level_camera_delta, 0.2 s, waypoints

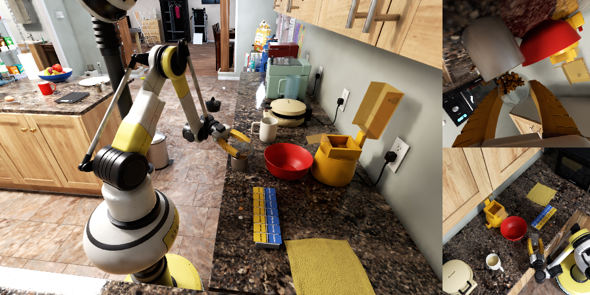R 90 508 751, 63 7 -77, 75 -30 59, 55. Camera 627, -1 55 83, 100 1 0

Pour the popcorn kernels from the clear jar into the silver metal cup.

R498499502494500497491
